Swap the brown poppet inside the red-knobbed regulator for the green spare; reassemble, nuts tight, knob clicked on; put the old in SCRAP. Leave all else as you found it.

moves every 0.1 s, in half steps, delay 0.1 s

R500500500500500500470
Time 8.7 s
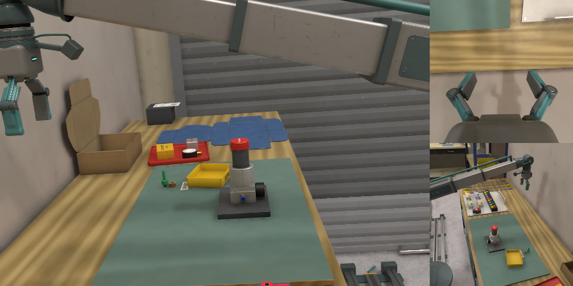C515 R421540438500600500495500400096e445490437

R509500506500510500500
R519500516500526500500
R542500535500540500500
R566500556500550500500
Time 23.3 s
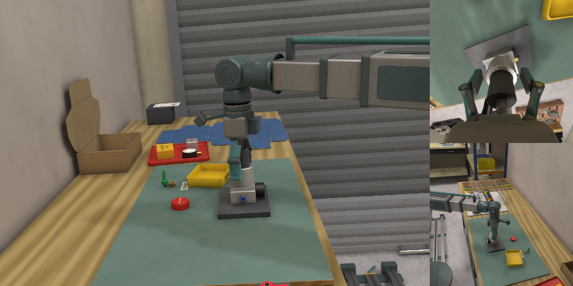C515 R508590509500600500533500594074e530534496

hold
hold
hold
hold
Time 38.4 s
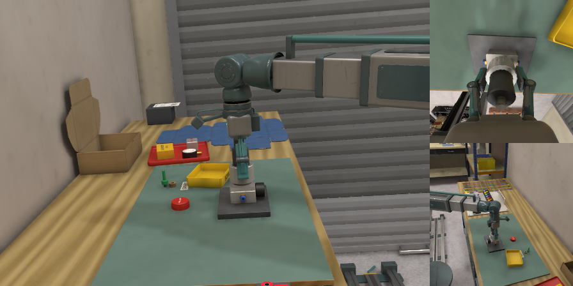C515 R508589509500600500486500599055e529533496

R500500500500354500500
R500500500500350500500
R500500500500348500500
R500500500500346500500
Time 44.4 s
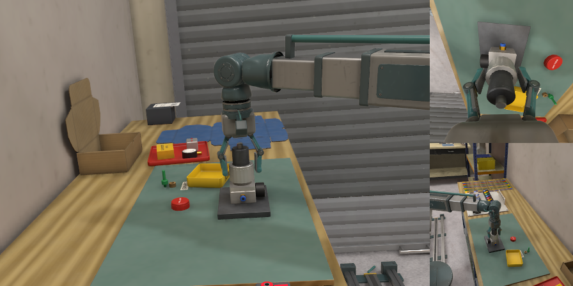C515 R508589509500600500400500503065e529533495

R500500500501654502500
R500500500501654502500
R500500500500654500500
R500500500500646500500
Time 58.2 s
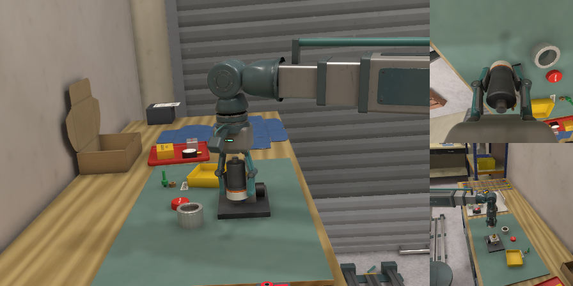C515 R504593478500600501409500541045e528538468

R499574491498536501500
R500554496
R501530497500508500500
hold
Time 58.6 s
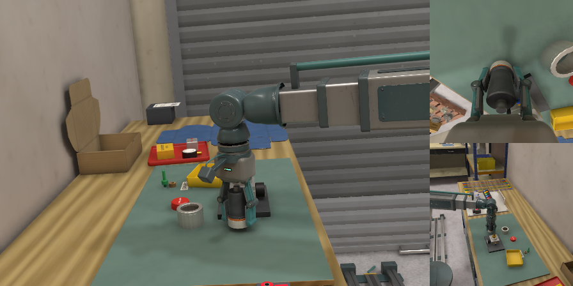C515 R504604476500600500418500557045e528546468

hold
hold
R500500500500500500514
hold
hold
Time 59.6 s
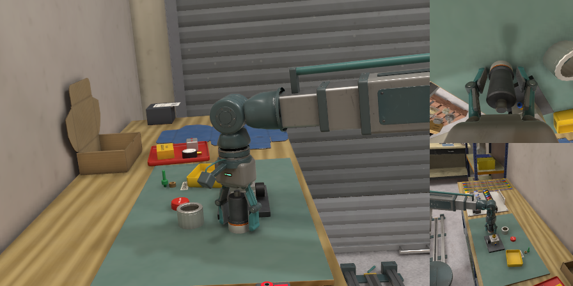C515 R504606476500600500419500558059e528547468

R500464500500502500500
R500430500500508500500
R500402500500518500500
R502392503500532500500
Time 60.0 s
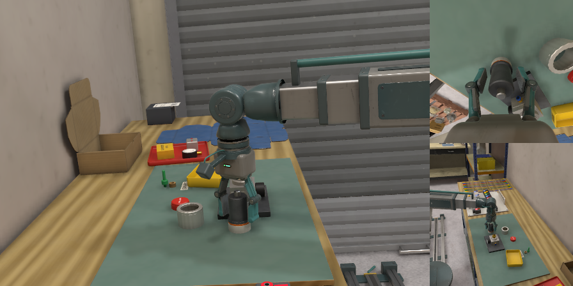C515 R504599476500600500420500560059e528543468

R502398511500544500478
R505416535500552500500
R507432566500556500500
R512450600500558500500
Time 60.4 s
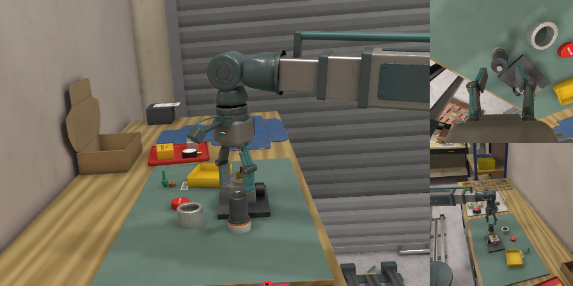C515 R505584478500600500436500577052e528530469

R515464622500556500500
R517482632500556500500
R516496626502554499500
R512514600502548499500
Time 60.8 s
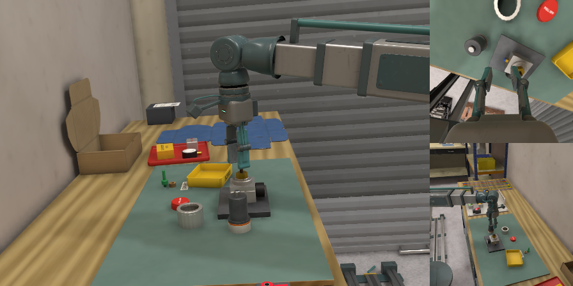C515 R507578500500600500466500594037e529524488

R509524569502538499500
R507522538500524500500
R503512517
hold
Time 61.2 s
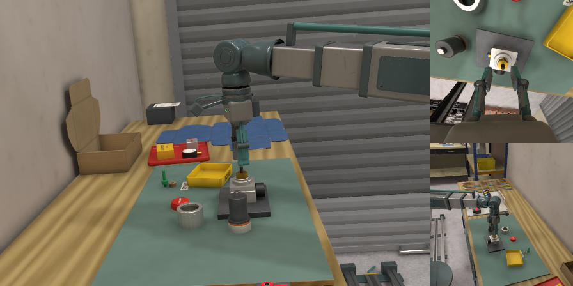C515 R508581508500600500482500598037e529526495

hold
hold
R500510500502508499500
R498520501502516499500
R498534501500522500500
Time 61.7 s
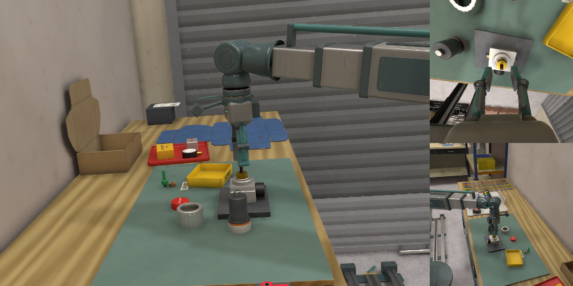C515 R508582509500600500485500599037e530527495

R500540500500524500500
R500538500500524500500
R500530500500524500500
hold
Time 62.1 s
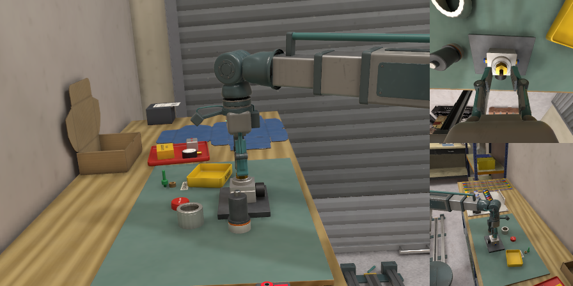C515 R508588509500600500499500600037e529533495

R500510500
hold
R500502500500502500474
R500500500
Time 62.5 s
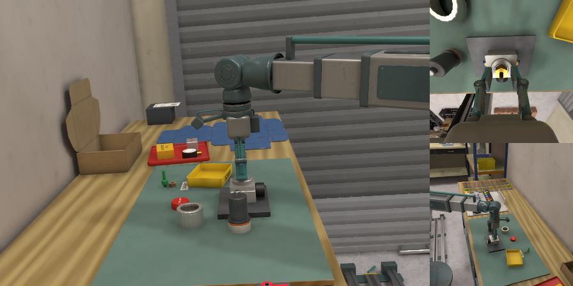C515 R508590509500600500503500600037e529534495

hold
hold
hold
hold
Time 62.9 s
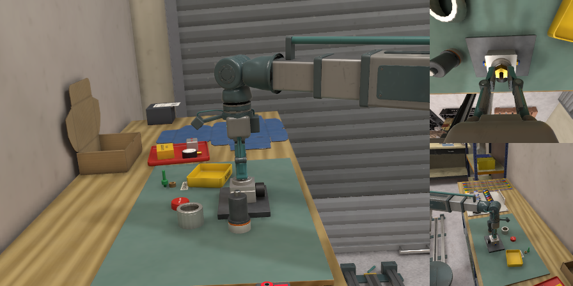C515 R508590509500600500504500600023e529534495

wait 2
R500500500500454500500
R500500500500406500500
R500500500500366500500
R500500500500350500500
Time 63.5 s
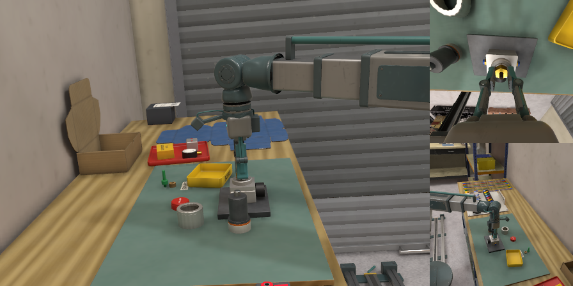C515 R508590509500600500477500597022e529534495

R500500500500346500500
R500500500500346500500
R500500500500346500500
R500500500500346500500
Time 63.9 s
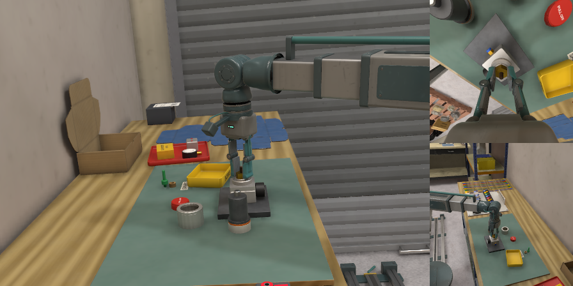C515 R508590509500600500418500558022e529534495

R500500500500346500500
R500500500500346500500
R500500500500348500500
R500500500500348500500
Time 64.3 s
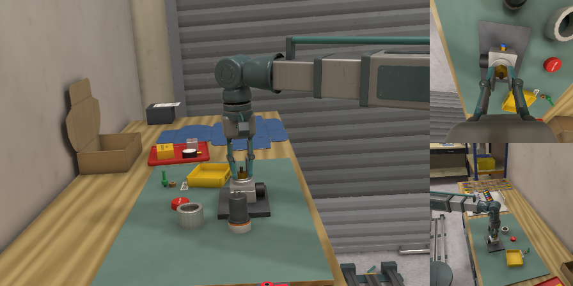C515 R508590509500600500402500478022e530534495

R500500500500346500500
R500500500500346500500
R500500500500346500500
R500500500500346500500
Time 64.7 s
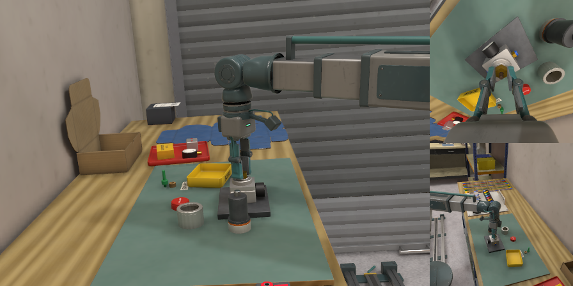C515 R508589509500600500460500408022e529534496

R500500500502346499500
R500500500502346499500
R500500500500346500500
R500500500500346500500
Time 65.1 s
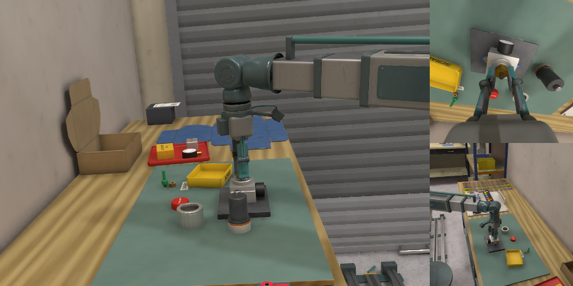C515 R508589509500600500532500405022e529534496

R500500500500346500500
R500500500500348500500
R500500500500348500500
R500500500500346500500
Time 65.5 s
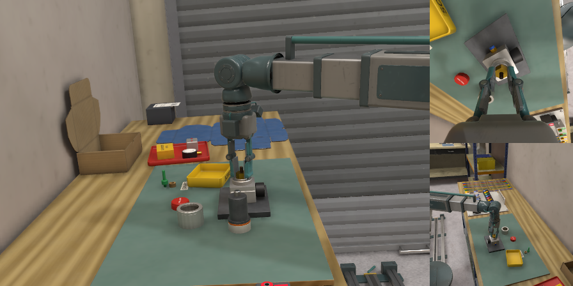C515 R508589509500600500595500470022e529534496

R500500500500346500500
R500500500500352500500
R500500500500380500500
R500500500500414500510
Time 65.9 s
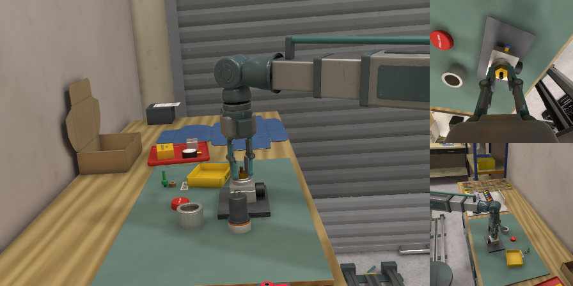C515 R508589509500600500591500541022e529534496

R500500500500450500500
hold
hold
R500500500500506500500
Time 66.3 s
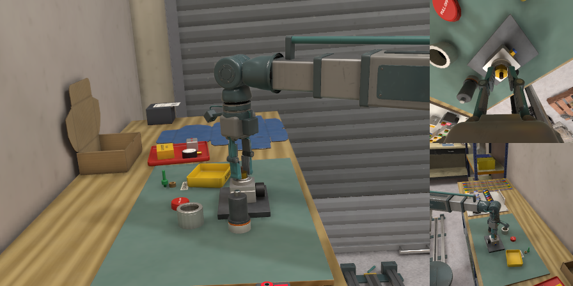C515 R508589509500600500569500572033e529534495

R500500500500546500500
R500500500500592500500
R500500500500628500500
R500500500500646500500
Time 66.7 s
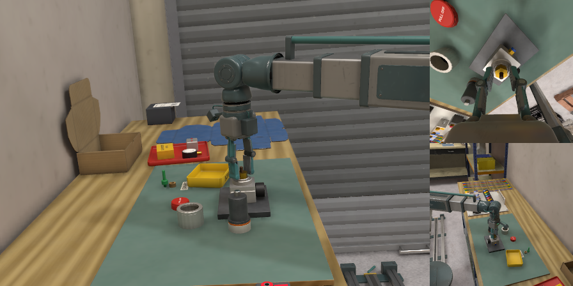C515 R508589509500600500586500551033e529534496

R500500500500650500500
R500500500500652500500
R500500500500652500500
R500500500500654500500
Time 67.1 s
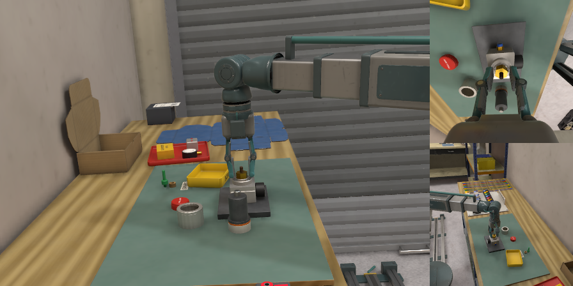C515 R508589509500600500598500482033e529534496

R500500500500654500500
R500500500500654500500
R500500500500654500500
R500500500500654500500
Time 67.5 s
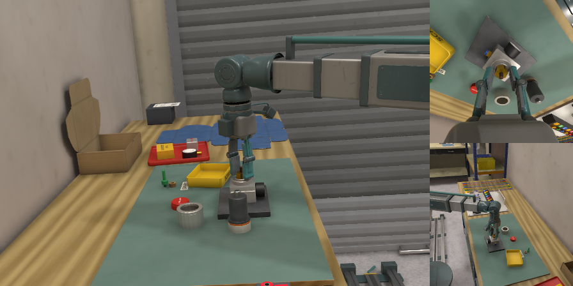C515 R508589509500600500543500410033e529534496

R500500500500654500500
R500500500500652500500
R500500500500652500500
R500500500500652500500
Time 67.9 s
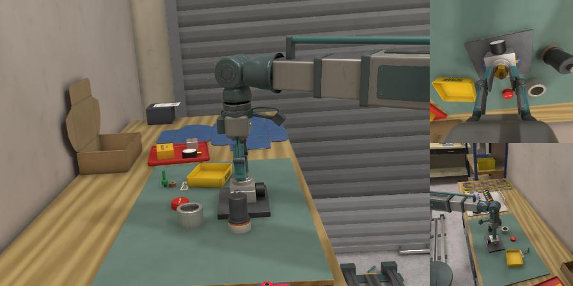C515 R508589509500600500472500404033e530534496

R500500500500654500500
R500500500500654500500
R500500500500654500500
R500500500500654500500
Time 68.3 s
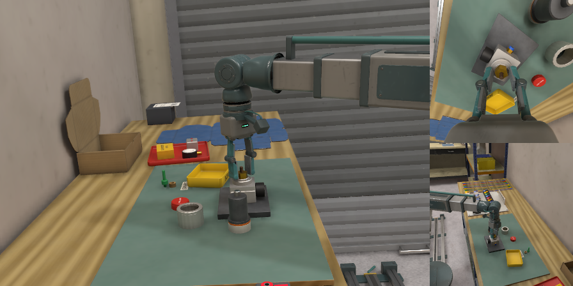C515 R508589509500600500406500466033e529534495

R500500500500654500500
R500500500500654500500
R500500500500654500500
R500500500500650500500
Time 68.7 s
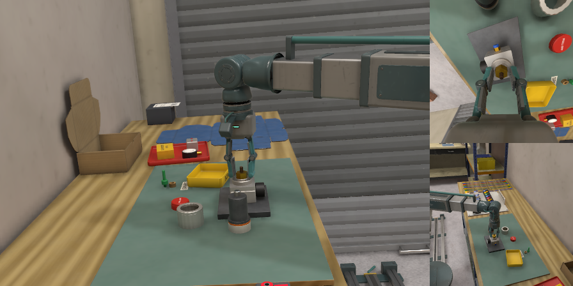C515 R508589509500600500407500538033e529534495

R500500500500630500500
R500500500500604500500
R500500500500568500500
hold
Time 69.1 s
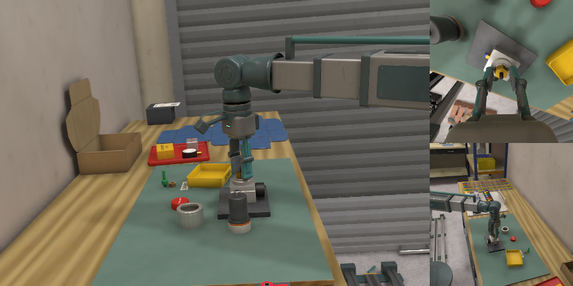C515 R508589509500600500462500592033e529534496

hold
hold
hold
hold
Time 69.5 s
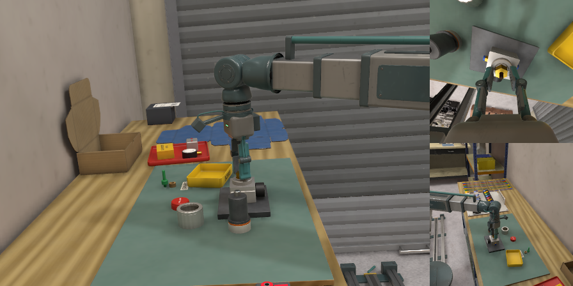C515 R508589509500600500472500596033e529534496

R500500500500500500479
hold
hold
hold
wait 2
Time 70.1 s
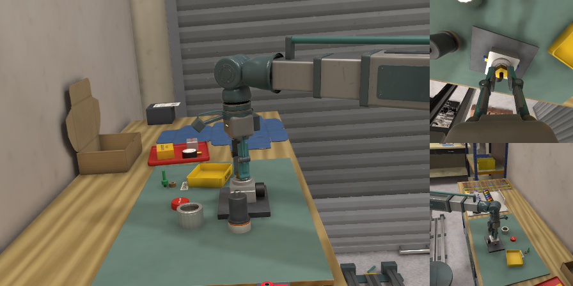C515 R508589509500600500472500596023e529534496

R500500500500474500500
R500500500500430500500
R500500500500388500500
R500500500500362500500
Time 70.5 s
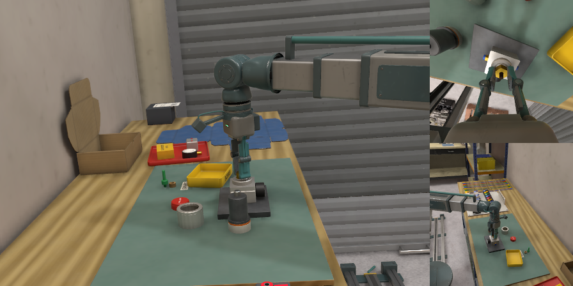C515 R508589509500600500454500589022e529534495

R500500500500352500500
R500500500500348500500
R500500500500348500500
R500500500500346500500
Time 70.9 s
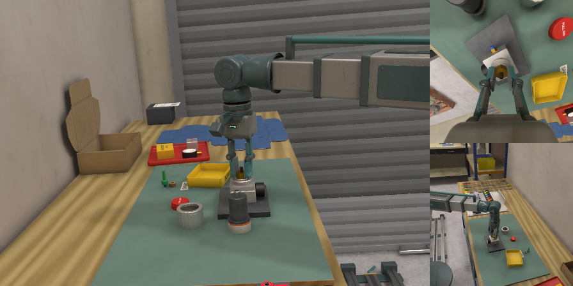C515 R508589509500600500404500529022e529534495

R500500500500346500500
R500500500500346500500
R500500500500348500500
R500500500500348500500
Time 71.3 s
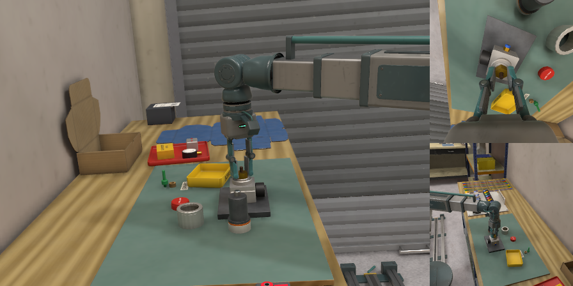C515 R508589509500600500414500448022e529534495

R500500500500346500500
R500500500500346500500
R500500500500346500500
R500500500500346500500
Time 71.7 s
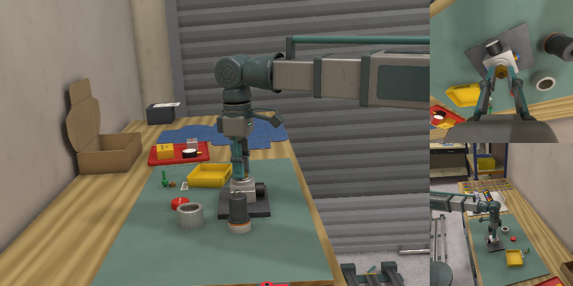C515 R508589509500600500471500404022e530534495

R500500500500346500500
R500500500500346500500
R500500500502346499500
R500500500502346499500
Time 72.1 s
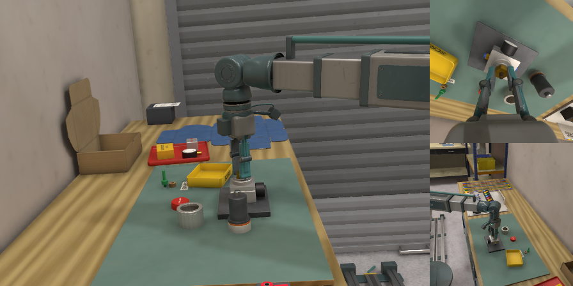C515 R508589509500600500560500420022e529533496

R500500500500346500500
R500500500500348500500
R500500500500348500500
R500500500500346500500
